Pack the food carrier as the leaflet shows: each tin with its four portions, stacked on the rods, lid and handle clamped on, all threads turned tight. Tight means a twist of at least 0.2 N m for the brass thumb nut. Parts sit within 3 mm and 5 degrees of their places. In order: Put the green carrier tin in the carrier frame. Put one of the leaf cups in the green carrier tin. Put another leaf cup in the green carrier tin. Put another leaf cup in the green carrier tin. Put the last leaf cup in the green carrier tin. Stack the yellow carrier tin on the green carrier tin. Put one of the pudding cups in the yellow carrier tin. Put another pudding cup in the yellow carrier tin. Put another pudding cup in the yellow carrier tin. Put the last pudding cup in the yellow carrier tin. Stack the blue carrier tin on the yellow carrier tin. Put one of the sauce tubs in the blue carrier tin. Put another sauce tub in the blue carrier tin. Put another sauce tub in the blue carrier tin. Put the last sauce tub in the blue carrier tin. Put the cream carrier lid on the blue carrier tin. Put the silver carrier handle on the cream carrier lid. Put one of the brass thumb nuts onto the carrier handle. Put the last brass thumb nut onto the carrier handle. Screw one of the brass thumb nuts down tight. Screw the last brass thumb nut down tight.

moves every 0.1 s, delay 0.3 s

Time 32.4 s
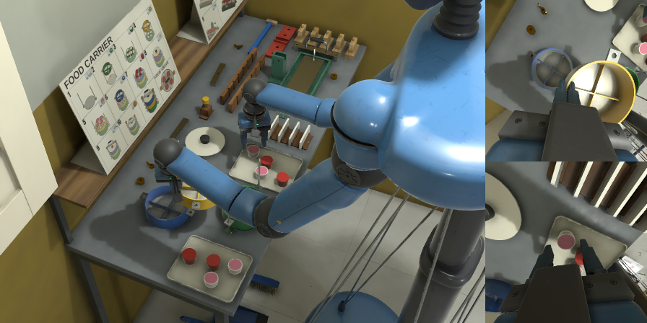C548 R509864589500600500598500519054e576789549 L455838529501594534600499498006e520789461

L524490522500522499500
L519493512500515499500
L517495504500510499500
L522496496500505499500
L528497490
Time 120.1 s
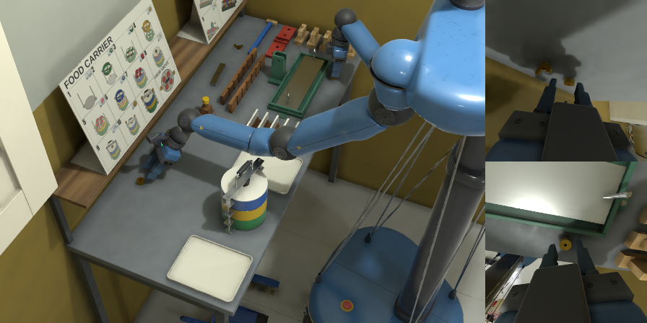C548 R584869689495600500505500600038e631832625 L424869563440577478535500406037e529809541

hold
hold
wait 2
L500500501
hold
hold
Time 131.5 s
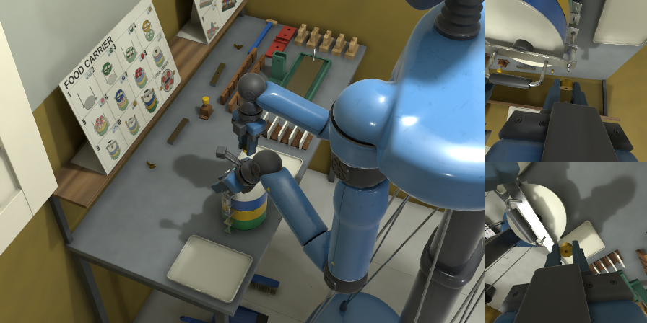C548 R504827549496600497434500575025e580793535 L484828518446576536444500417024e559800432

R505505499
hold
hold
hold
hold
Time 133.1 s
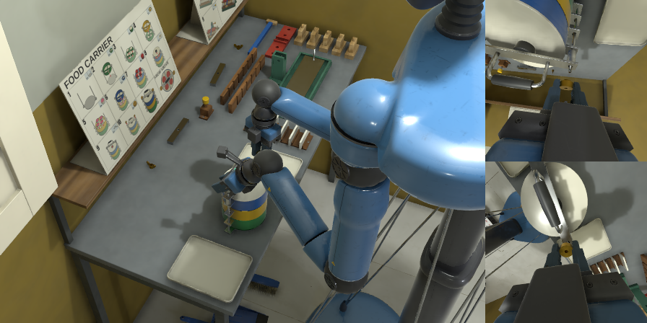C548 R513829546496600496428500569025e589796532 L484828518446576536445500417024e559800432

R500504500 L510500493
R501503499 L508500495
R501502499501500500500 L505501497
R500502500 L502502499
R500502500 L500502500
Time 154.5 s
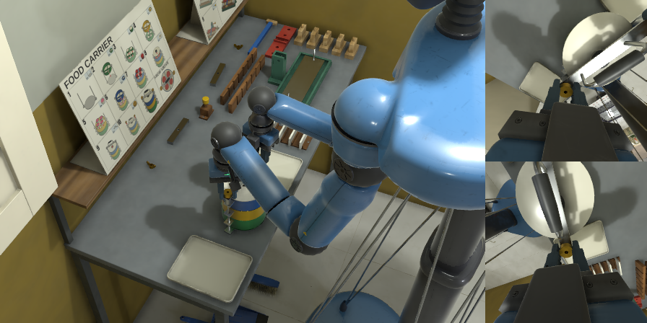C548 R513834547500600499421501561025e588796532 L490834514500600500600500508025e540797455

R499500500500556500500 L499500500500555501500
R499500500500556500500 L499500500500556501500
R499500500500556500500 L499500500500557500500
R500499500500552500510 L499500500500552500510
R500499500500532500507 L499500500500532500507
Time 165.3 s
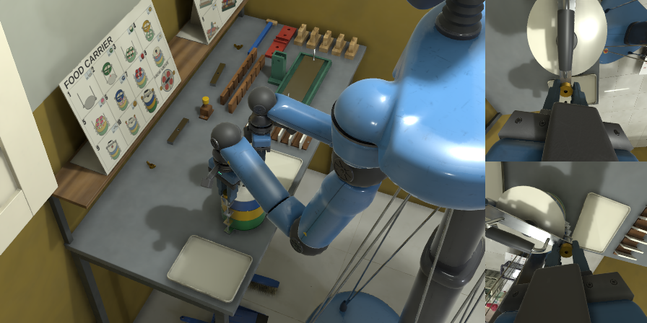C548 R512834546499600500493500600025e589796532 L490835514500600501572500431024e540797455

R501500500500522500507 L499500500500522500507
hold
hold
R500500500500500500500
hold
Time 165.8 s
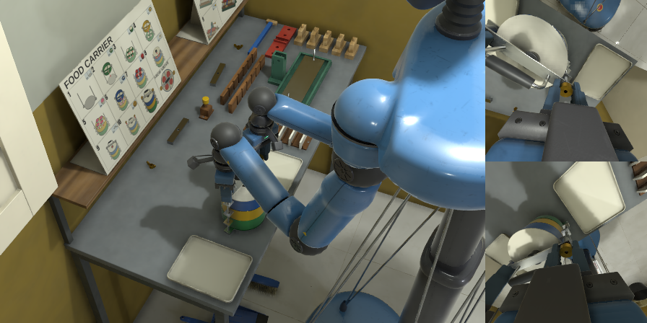C548 R512834546499600500577501564025e589796532 L490835514501600500485500401024e540797455

R500499499500489500500 L500499500500489500500
R500499499500466500500 L501499500500467500500
R500499500500450500500 L501500500500450500500
R501500500500445500500 L500500500500445500500
R501500500500444500500 L500499500500445500500
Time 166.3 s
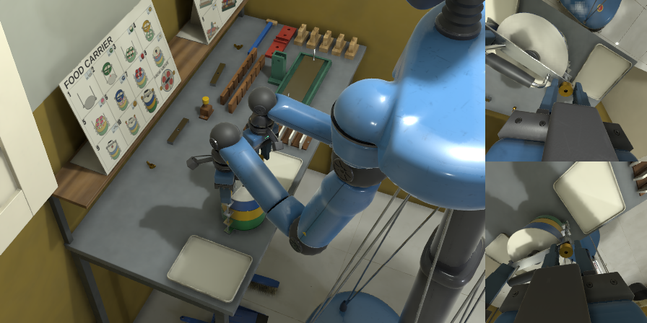C548 R512834546499600500573501568032e589796532 L490835514501600500492500400031e540797455

R500500500500444500500 L500499500500444501500
R500499500500444500500 L500500500500444500500
R500499500501444500500 L500500500500444500500
R500500500501444500500 L500500499500444500500
R500500500500444500500 L500500499500444500500
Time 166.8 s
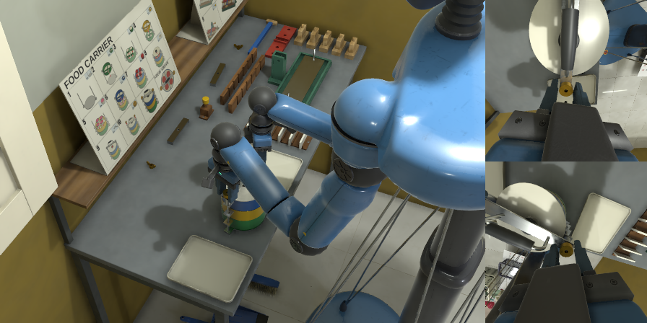C548 R512834546499600499479501598032e589796532 L490834514499600500581501441031e540797455

R500499500500444500500 L500500500500444500500
R500499500500444500500 L500499500500444500500
R500500500500444500500 L500499500500444500500
R500500500500444500500 L500500500500444500500
R500500500500444500500 L500500500500444500500
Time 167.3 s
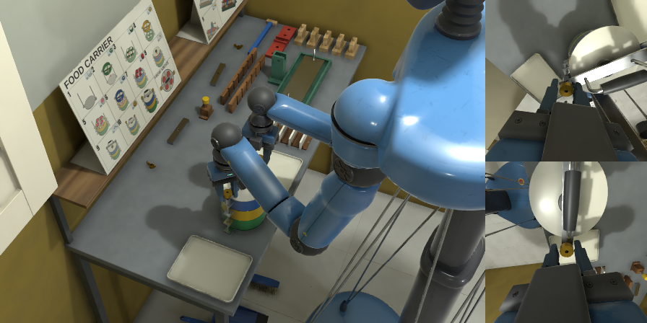C548 R512834546500600499404501527032e588796532 L490835514499600500590501544031e540797455

R500500500500444500500 L500500500500444500500
R500499500500455500500 L501500500500455500500
R500499500500478501500 L501499500500478500500
L500499500
R501500500500500500500
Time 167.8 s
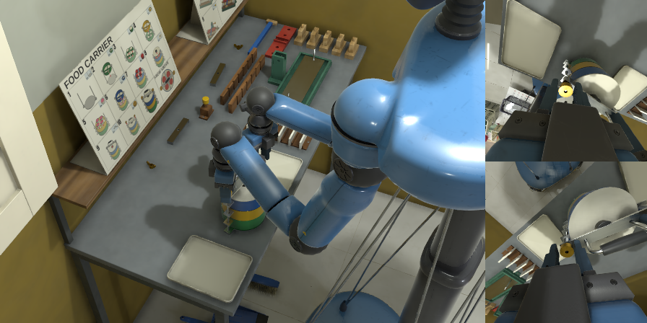C548 R512834546501600500431501427032e588796532 L490835514500600499503501600031e540797455

L500500499500500500500
R500500500500500500489 L500500499500500500490
L499500500
R500500500500511500500 L499499500500510500500
R500500500500534500500 L500499500500533500500
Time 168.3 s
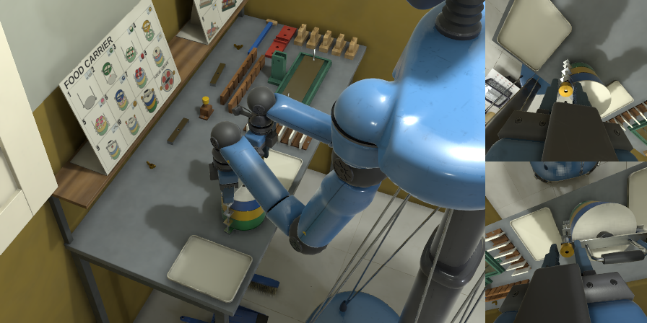C548 R513834547501600500447500415032e588796532 L490834514500600499483501599031e540797455

R501500500500550499500 L500500500500550500500
R501500500500555499500 L500500500500555500500
R501500500500556500495 L500500499500556500495
R501500500501556500500 L500500499500556500500
R501500500500556499500 L499500498500556500500
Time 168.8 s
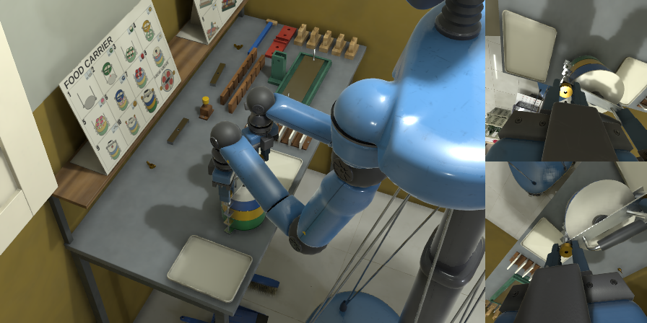C548 R512834546501600499410501456025e588796532 L489834514500600499538501593025e540796456

R501500500500556499500 L499500498500556500500
R501500501500556499500 L499500498500556501500
R501500501500557499500 L499500498500556501500
R501500501500556499500 L498500498499556501500
R501500501500556499500 L498500498499556501500
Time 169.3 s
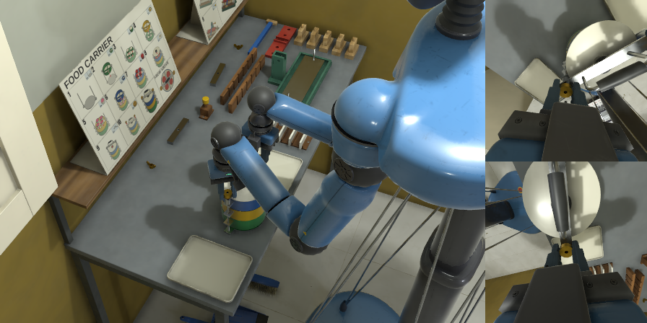C548 R512834546500600499419501559025e588796532 L490834514500600501599500510025e540797455

R501500501500556499500 L498500498500556501500
R501500501500556499500 L498500498500556501500
R501500502500556499500 L498500499500556501500
R501500502500556499500 L498500499500556500500
R501500502500545500510 L498500499500545500510
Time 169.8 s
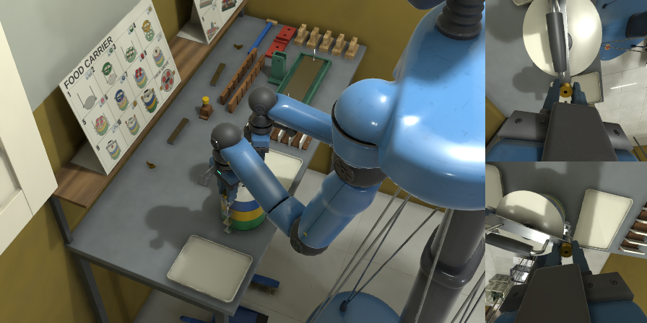C548 R512834546499600499514501599025e589796532 L490835514500600501555501417025e540797455

R500500502500523500507 L498500500500522501507
hold
L499500500
L500500500500500500500
hold
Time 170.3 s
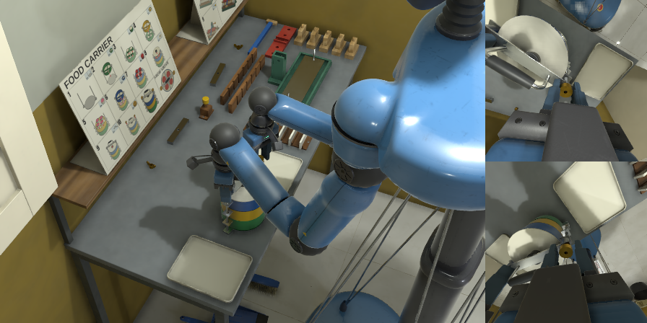C548 R512834546499600500577501563034e589796532 L490835514501600501485501401025e540797455

R501499499500489500500 L500499500500489500500
R501499499500467500500 L500499500500466500500
R501500500500450500500 L500499500500450500500
R500500500500445500500 L500500500500445500500
R500500500501444500500 L500500500500444500500
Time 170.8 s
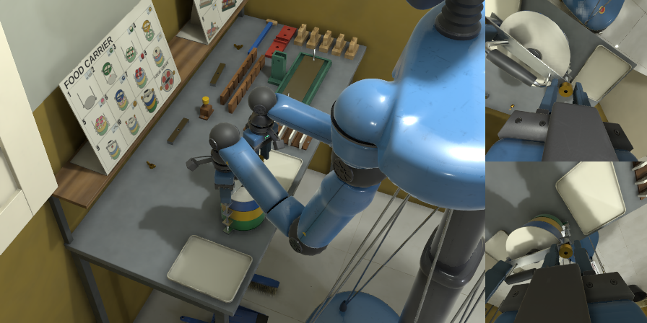C548 R512834546499600500573501569032e589796532 L489835514501600501492501400032e540797455

R500499500501444500500 L500500500500444500500
R500499500500444500500 L500500499500444500500
R500500500500444500500 L501499499500444500500
R501500500500444500500 L501499500500445500500
R500499500500444500500 L500500500500445500500
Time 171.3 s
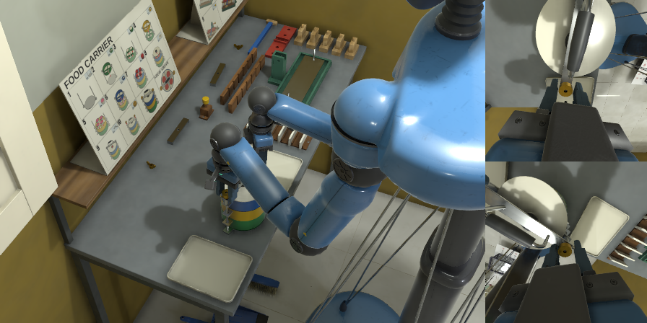C548 R512834546500600499468501595032e589796532 L489834514499600501587501451032e540797455

R500499500500444500500 L500500500500444500500
R500500500500444500500 L500500500500444500500
R500500500500445500500 L500500500500444499500
R500500500500444500500 L500499500500444499500
R500500500500444500500 L500499499500444500500
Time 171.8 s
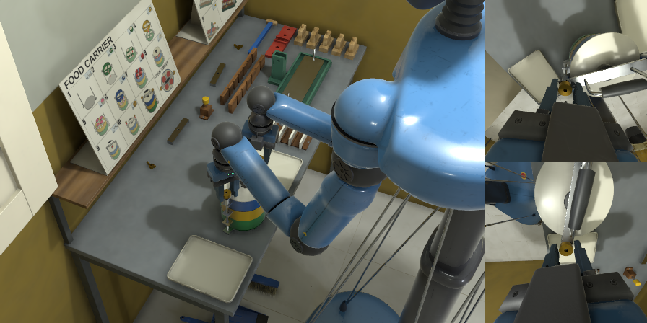C548 R513834546501600499404501527032e588796532 L489834514499600500590501544032e540797455

R500499500500444501500 L500500499500444500500
R500499500500455501490 L500500500500455500489
R501500500500478500500 L500499500500478500500
L501499500500494500500
hold
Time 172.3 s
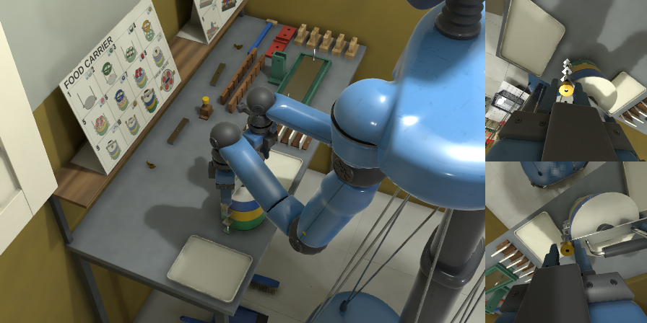C548 R512834547501600500431501428032e588796532 L489834514500600499503501600032e540796455

L500500500
hold
R501500501501511500500 L500500500500511500500
R501500501500534500495 L500500500500534500496
R501500500500551500500 L500500500500551500500
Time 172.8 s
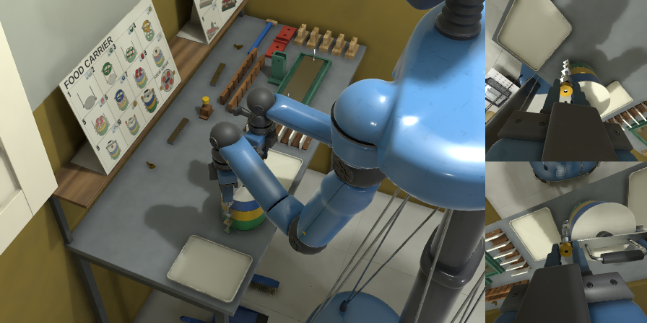C548 R512834546501600500447500415025e588796532 L489834514500600499483501598025e540796456

R501500500500556499500 L500500499500555500500
R501500500500556499500 L500500499500555501500
R500500500500556500500 L499500499500556500500
R500500500500556500500 L499500499500556500500
R500500500500556499500 L499500499500556500500
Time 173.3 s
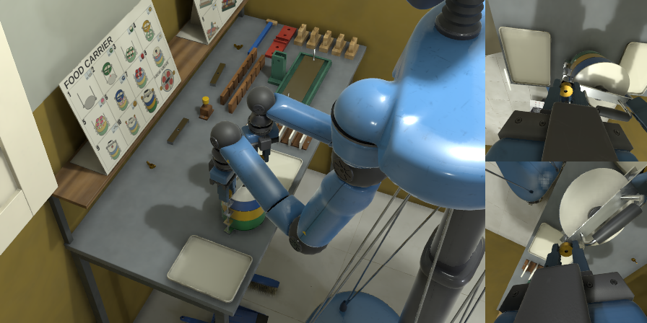C548 R512834546501600499403501477025e588796532 L490834514500600499557501583024e540796456

R500500500500556499500 L499500499500556501500
R500500500500556500500 L499500499500556501500
R499500500500556500500 L499500499500556500500
R499500500500556500500 L498500499500556500500
R499500501500556500500 L498500499500556501500
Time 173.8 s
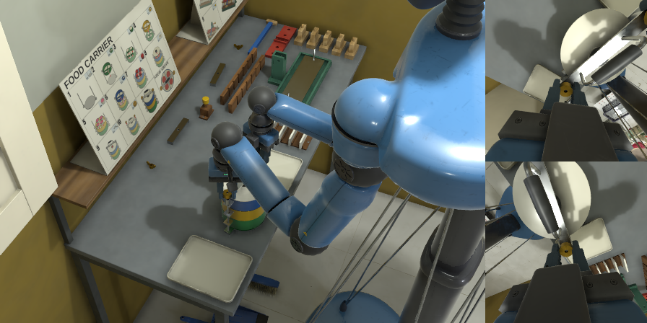C548 R513834546500600499426501567025e588796532 L490834514499600501600501499024e540797455

R499500501500556500500 L498500499500556501500
R499500501500556500500 L498500499500556501500
R499500501500556500500 L498500499500556501500
R500500501500546500500 L498500499500545501500
R500500501500523500500 L498500500500522500500
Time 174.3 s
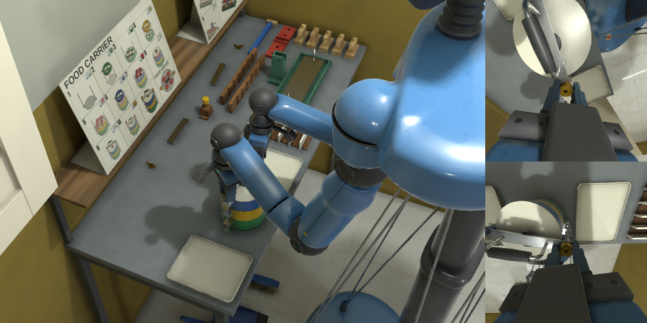C548 R513834546499600499525501597025e589796532 L490834514500600501546501411024e540797455

hold
hold
R500500500500500500500 L500500500500500500500
hold
hold
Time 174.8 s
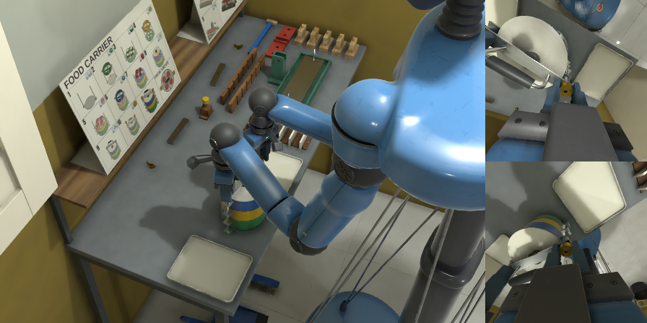C548 R512834546499600500578501563025e589796532 L490834514501600501485501401024e540797455

hold
R500500501500500500510 L500500501500500500510
R500500501500500500507 L500500501500500500507
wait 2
L500500500
R500500500
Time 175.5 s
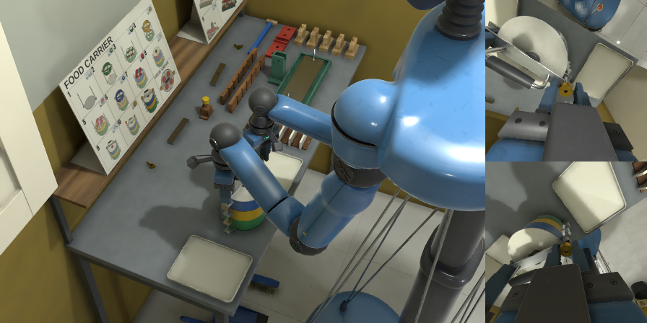C548 R512834546499600500578501563025e589796532 L490834514501600501485501401034e540797455

R500500499500499500500 L500500500500499500500
R500499499500482500500 L499499500500482501500
R500499500500459500500 L499499499500459501500
R500499501500447500500 L500500499500448500500
R500499501500445500500 L500500500500445500500
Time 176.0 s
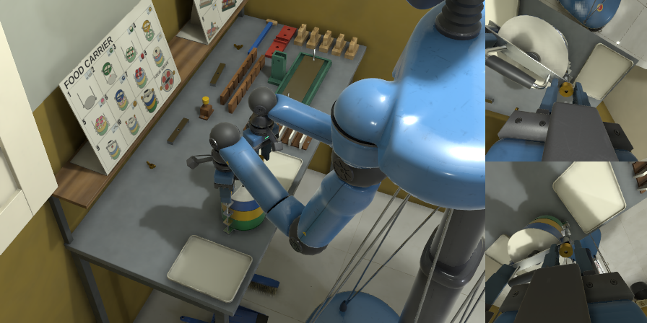C548 R512834546499600500575501566032e589796532 L490835514501600501489501401031e540797455

R500500500500445500500 L500500500500444500500
R501500500500444500500 L500500500500444500500
R501499500500444500500 L500499500500444500500
R500499500500444500500 L500499500500444500500
R500500500501444500500 L500500499500444500500
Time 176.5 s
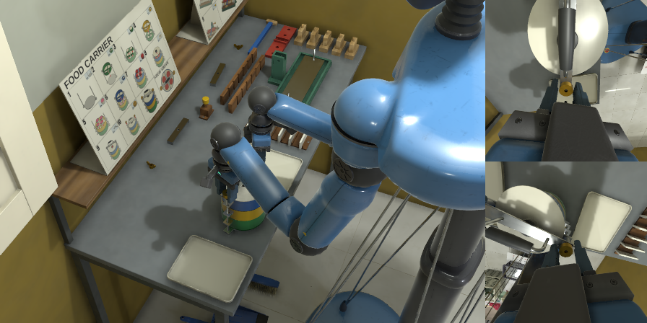C548 R512834546499600499483501599032e589796532 L489835514499600501579501438031e540797455

R500500500501444500500 L500500499500444500500
R500500500500444500500 L500500500500444500500
R500499500500444500500 L500499500500444500500
R501499500500444500500 L500499500500444500500
R500500500500444500500 L500500500500444500500
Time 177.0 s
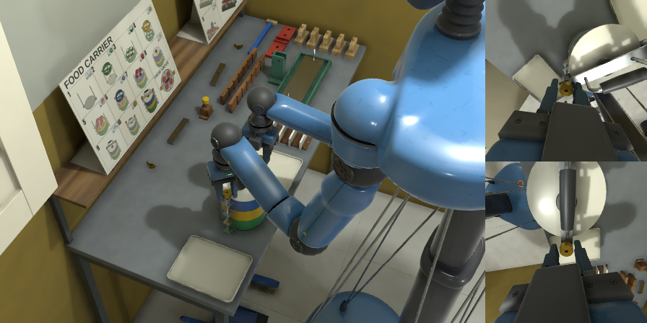C548 R512834546501600499405501531032e588796532 L489834514499600500591501541031e540797455

R500500500500444500500 L500500500500445500500
R500499500500445500468 L500499500500445500468
R500500499500462500500 L500499500500461500500
R500500499500484500500 L500500499500484500500
hold
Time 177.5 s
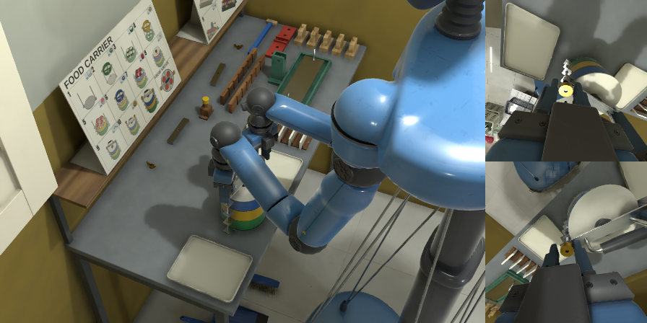C548 R512834547501600500428501431032e588796532 L489834514500600499508501600031e540796456

R501500501
hold
hold
hold
R501500501500501500500 L501500500500501500500
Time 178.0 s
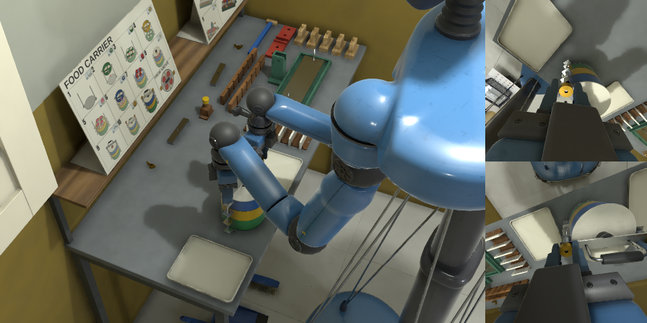C548 R512834546501600500447501415025e588796532 L489834514500600499483501599026e539796456

R501500501500517500500 L501500500500517500500
R501500501500540500500 L501500500500539500500
R501500501500552500500 L501500500500551500500
R501500501500555500500 L501500500500554500500
R501500501500555500500 L500500499500555500500
R501500501500555500500 L500500499500555500500
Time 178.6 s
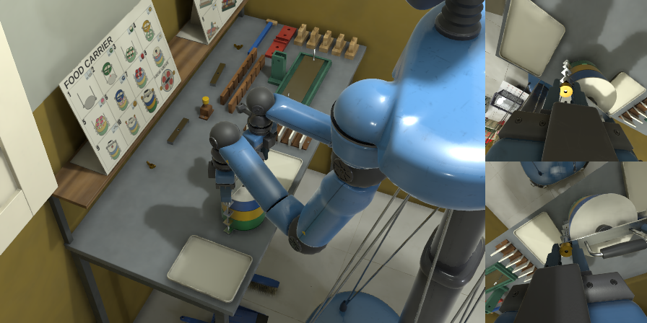C548 R512834546501600500425501434025e588796532 L489834514500600499512501599025e540796456

R501500501500555499500 L500500499500554500500
R501500501500555499500 L500500499500554500500
R501500500500556499500 L500500499500555500500
R501500500500555499500 L499500498500554500500
R501500500500539499500 L499500498500538500500
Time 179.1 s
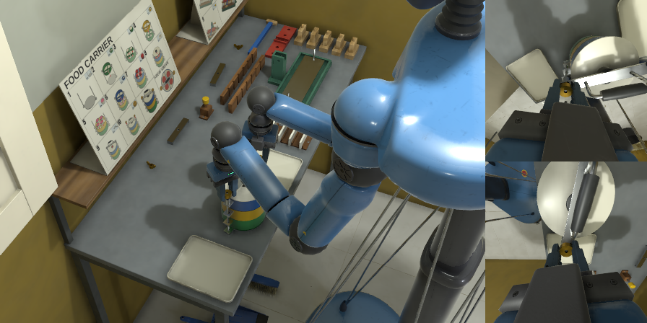C548 R512834546500600499405501531025e588796532 L489835514499600500592501540025e540797455

L499500499500516500500
R500500501501504500500
hold
R500500501500501500500 L499500499500501501500
L499500499500517501500
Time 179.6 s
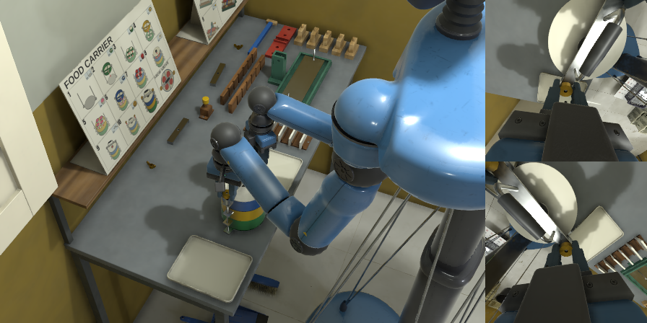C548 R513834546500600498452501588025e588796532 L489835514500600501594501466025e540797455

L499500499500538500500
L500500500500549500500
L500500501500553501500
L501500501500554501500
L501500501500553500500
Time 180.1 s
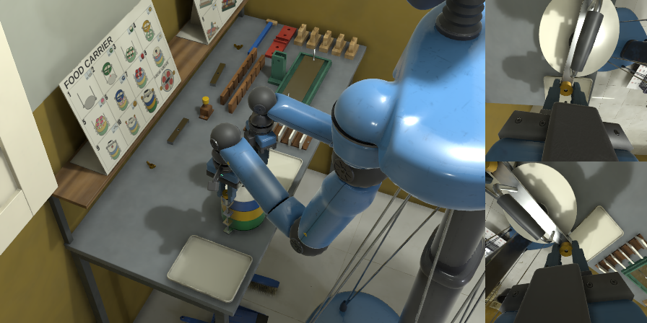C548 R513834546500600499453501588024e589796532 L489835514500600501581501441024e540797455

L501500500500554500500
R500500501500501500500 L500499500500553500500
R499500501500516500500 L500499500500537500500
R499500501500538500500 L500500500500515500500
R499500501500551500500
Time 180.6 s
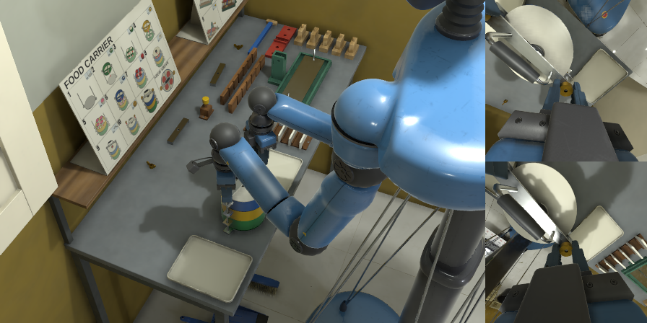C548 R513834546500600499453501588024e589796532 L489835514500600501493501400025e540797455

R499500501500554500500
R499500502500554500500
R500500502500554500500
R500500502500554500500
R501500502500554500500
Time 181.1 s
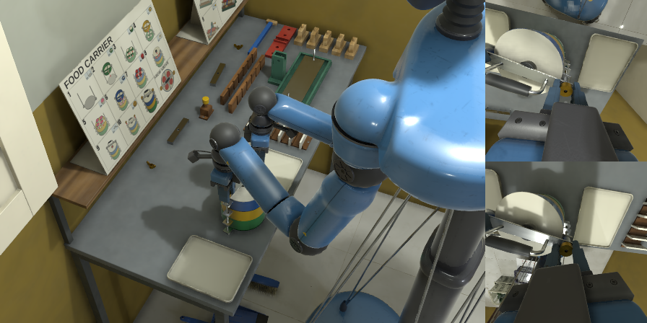C548 R513834546499600499519501598025e589796532 L490834514500600501461501408024e540797455

R501500501500538500500
R501500501500516500500
hold
hold
R501500500500513500500
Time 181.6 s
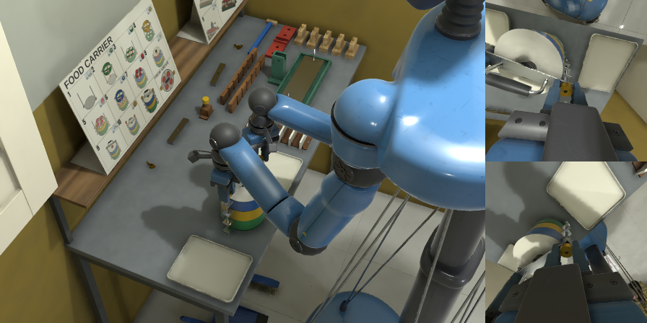C548 R512834546499600500589501545026e589796532 L489834514501600501461501408024e540797455

R501500500500524500500
R501500500500517500500
hold
hold
R501500500499501500510 L500500500500500500510
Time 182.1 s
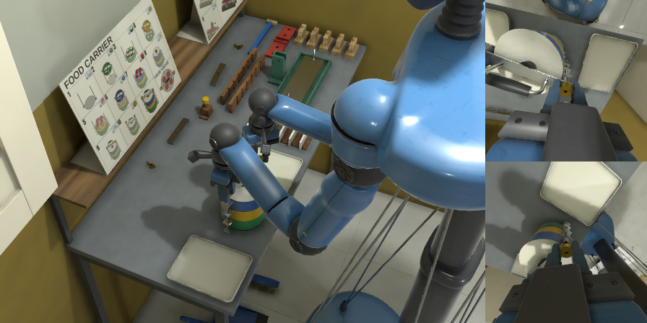C548 R512834546499600501597501525025e589796532 L489834514501600501461501408024e540797455

hold
R501500500500501500500
hold
R500498500 L500499500
R500494500 L500494500
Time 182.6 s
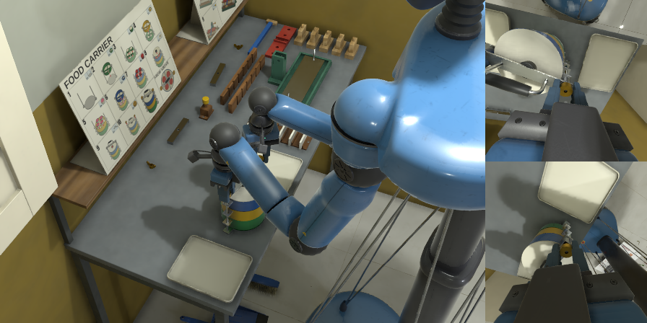C548 R512834546499600500598501521030e589796532 L489834514501600501461501408031e540797455

R501490501 L499490499
R505490508501500501500 L494490493501500501500
R510492516502500503500 L489492486502500503500
R514495519503500504500 L487495480503500504500
R516498519503499503511 L488498478503500504510
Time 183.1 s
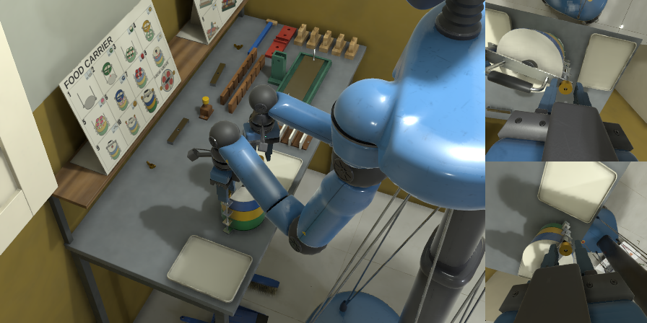C548 R513832547499600500598501520035e589796532 L489832514501600501461501408034e539796456

R517500516503495502500 L491499479503495503500
R516500513504490502500 L494500481504490502500
R518500512505487502500 L495500480504487502500
R521501513506485502500 L497500477504485502500
R523501513506485503500 L498501476505484503500
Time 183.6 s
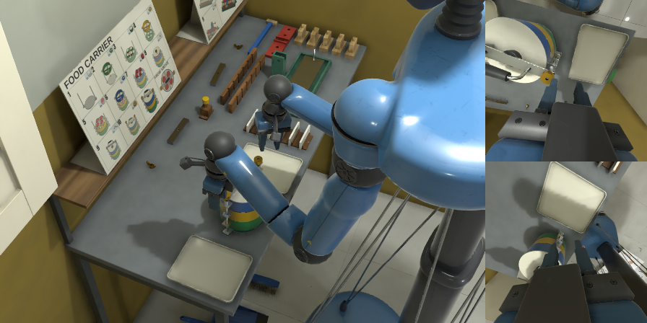C548 R520830556493600505597506524035e596798532 L483830503494600506463503407041e542798449

R523500511505485503500 L498501475505484504500
R522500511505485503500 L498500475505485504500
R520500511505486503500 L498500477504486503500
R515500508503489502500 L498500483503489502500
R510501505502493501500 L498500490502493502500
